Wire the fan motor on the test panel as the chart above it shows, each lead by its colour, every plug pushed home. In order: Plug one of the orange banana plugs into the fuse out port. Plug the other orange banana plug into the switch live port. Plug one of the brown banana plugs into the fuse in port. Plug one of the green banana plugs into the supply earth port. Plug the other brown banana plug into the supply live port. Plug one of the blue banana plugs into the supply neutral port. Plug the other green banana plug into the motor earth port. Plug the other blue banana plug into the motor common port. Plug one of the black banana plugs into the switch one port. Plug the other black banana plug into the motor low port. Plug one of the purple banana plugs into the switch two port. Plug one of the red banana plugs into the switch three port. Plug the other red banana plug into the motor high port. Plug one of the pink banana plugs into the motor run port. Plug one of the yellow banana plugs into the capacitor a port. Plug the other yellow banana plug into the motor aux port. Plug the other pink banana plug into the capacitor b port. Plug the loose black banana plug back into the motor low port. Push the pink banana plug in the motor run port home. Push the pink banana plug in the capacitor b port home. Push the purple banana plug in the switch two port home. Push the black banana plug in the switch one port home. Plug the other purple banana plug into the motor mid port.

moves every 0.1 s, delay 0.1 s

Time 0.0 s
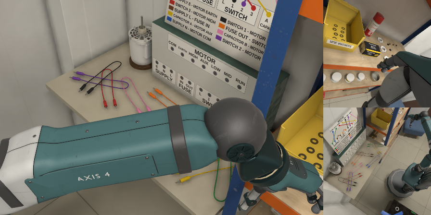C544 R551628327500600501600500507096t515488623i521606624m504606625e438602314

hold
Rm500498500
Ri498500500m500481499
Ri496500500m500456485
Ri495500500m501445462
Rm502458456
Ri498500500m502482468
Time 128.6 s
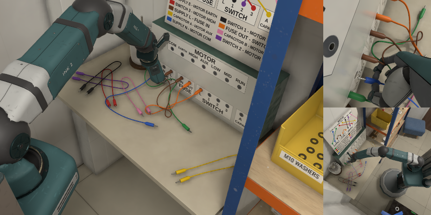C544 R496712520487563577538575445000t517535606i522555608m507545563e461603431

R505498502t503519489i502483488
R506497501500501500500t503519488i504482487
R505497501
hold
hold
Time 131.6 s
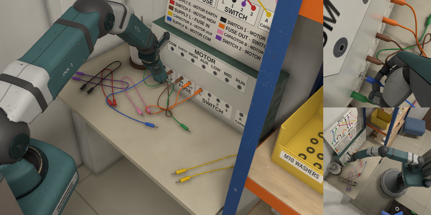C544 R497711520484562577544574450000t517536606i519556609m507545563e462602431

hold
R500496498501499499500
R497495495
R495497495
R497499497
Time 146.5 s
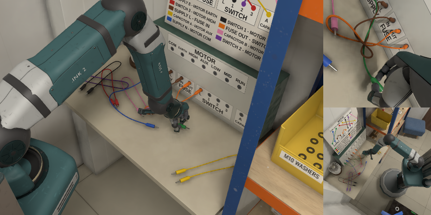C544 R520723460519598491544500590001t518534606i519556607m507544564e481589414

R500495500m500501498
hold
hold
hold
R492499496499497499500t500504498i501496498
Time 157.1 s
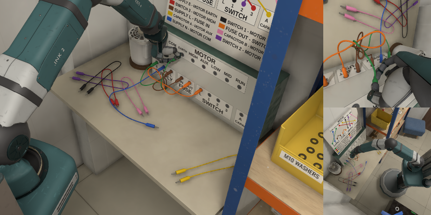C544 R515684504577559522439561550002t519535606i518557608m506546563e462577420

Rt502518490i503483489
Rt501519488i504482488
R502500501
R499500498
R495500495
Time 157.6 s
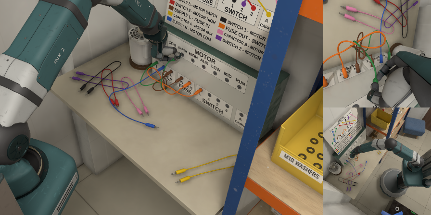C544 R515684503577559523439561551001t519535606i519557608m506546563e462577420

R494500494t501517490i503484489
R495499495t501513493i503487492m500500499
Rt500509496i502491495
R499500499
hold
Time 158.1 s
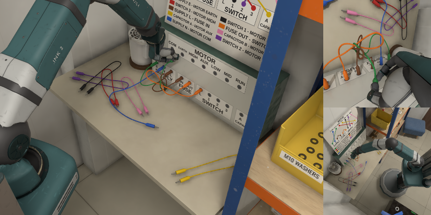C544 R513684502577559523439561551001t519535606i520557608m507546562e461575419

Rm500500501
hold
R501500500501499499500
R503499501506499496500
R504498501508499495500
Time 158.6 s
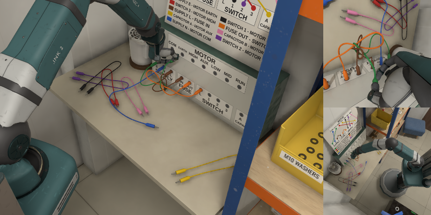C544 R514684502578557525440560552001t518535606i520557609m506546563e461574419

R504498502
R504499503502500499500
R504501504
R503500504
R503500504
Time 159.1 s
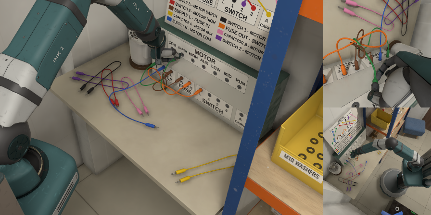C544 R516683504580553528441560555001t518535606i520557609m506546563e462575419

R502500504
Rt501508496i500490494
Rt501509496i500489493
Rt501511495i501488492
R501500501t502513493i503486491
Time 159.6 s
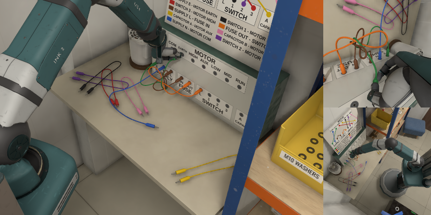C544 R516683505580553528441560555002t519535607i518557608m506546563e462576420

Rt501516491i503485490
R502500502t502517490i504483489
R504499504t501519489i504482487
R506499505501501500500
R507499506
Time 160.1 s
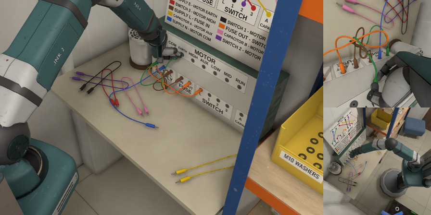C544 R517683506580553528442559555001t519535607i519557608m506546563e462577420

R508498506
R509498507
R510498508
R509498508
R508498507
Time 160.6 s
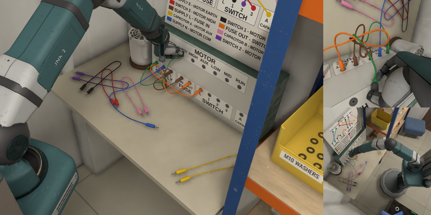C544 R518683507580553527442560555002t520535606i519557608m506546563e463578421

R508498507
R507498505
R505499504
R503500502
R501500501
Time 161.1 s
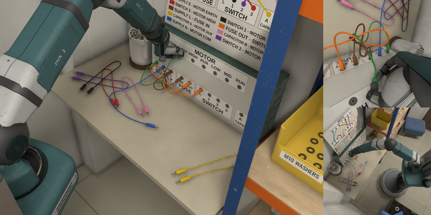C544 R518683507580553527442559556002t520535606i519557607m506546563e463578421

R501500500
R501500500
hold
Rt500519488i504482488
hold
Rt500510495i502490495
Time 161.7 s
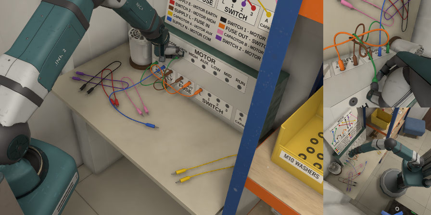C544 R518683507580553527442559556001t520535607i518557608m506546563e463578421

Rt501500500i501500500
Rt500498500i500502500
Rt500495501i499504500
Rt500495501i499504500
Rt500497500
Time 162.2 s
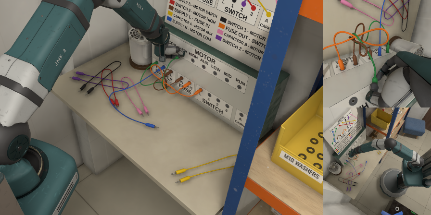C544 R519683507580553527442559556008t520530607i518561608m506546563e463578421

Rt499500499i500503499m500499505
Rt498500499m500498507
R496498499i500501500m500498507
R489493497500499500500t498500500m500500506
R479487491500497500500m500500505
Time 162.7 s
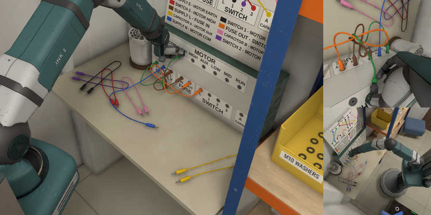C544 R517682507580553528442559556008t518530606i518563608m506543571e462576420

R469483483499496500500
R467491474502504505500
R473508466507518513500
R484525464511530520500
R493534468514536524500
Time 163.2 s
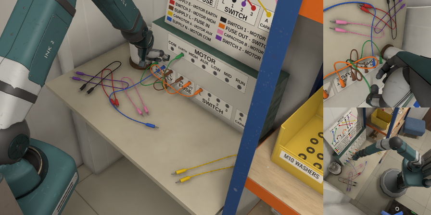C544 R503685490573566514449540576008t518531606i518563608m506543574e457566415

R498537471515539526500
R499538471515540526500
R499539470515539525500
R500542468515537523500
R499540468512529517500
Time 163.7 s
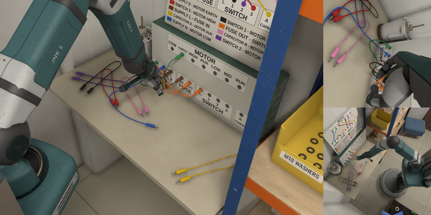C544 R502704476543590495497507600008t518531606i518563608m506543574e464573417

R499536470507518510500
R499528476503509504500
R499521482501504501500
R499513489
R500506494
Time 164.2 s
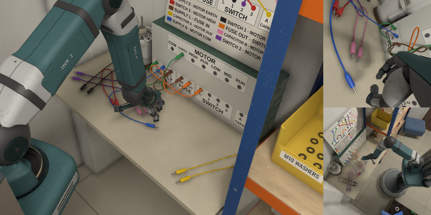C544 R501718464534594495515500599008t518531606i518563608m506543574e470582419

hold
hold
hold
R495503500500496497500t500497500i499503500
R489506500500491493500
R483513500500486489500i499503500
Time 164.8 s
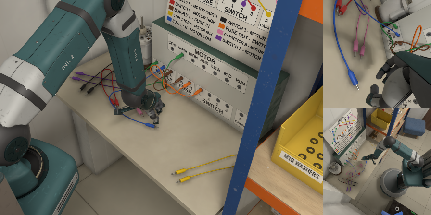C544 R499719464538592497509500600011t518529606i518565608m506544574e469583420

R481517500500485488500
R486520499499489491500
R493520500500495496500
R498517500500498499500
R499511500
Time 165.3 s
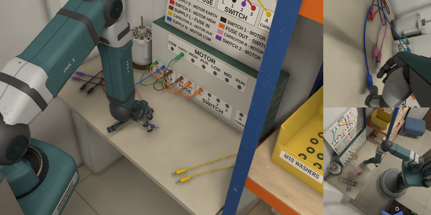C544 R494727464550587503493500600012t518528606i517567608m506544574e468593425

R500505500500500500500
hold
R500502500t500499500
hold
Rt500505500i500496500
Rt500505500
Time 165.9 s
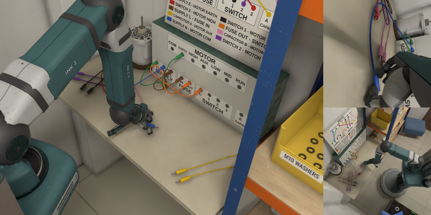C544 R494729464550587504493500600012t517528606i517566607m506544574e468594425

Ri500496500
Ri500496500
Rt500501500i500496501
Rt500502500i500496501
Ri500496501
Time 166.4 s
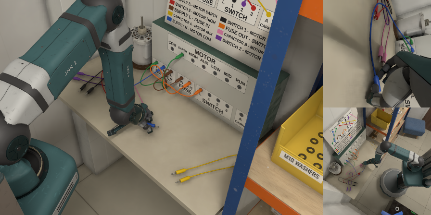C544 R494729465550587504493500600004t517533606i518560607m507544574e468594425

Rt500503500i500495500
Rt500501499i500499499
Rt501504497i501496497m500500498
Rt502508496i502493496m500500497
R500501499t502508496m500500497
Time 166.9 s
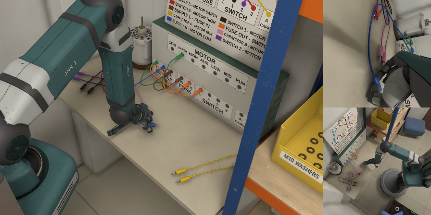C544 R494729464550587504493500600001t517534605i519558606m507544573e468594425

Rt502509496i501493497m500500497
Ri500492497m500500497
R500500499m500500497
R500496499m500500497
R500492499t501508497i501494498m500500497
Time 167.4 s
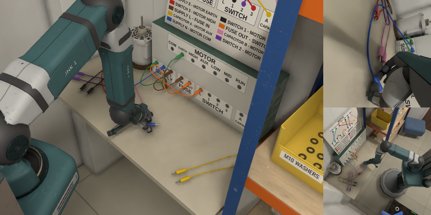C544 R494729464550587503493500600000t518535606i519557607m507544568e468594425

R501489500t501505498i501497499m500500497
R501488500t500504498i500498499m500500497
R500488500
R500489500m500501498
R500493500
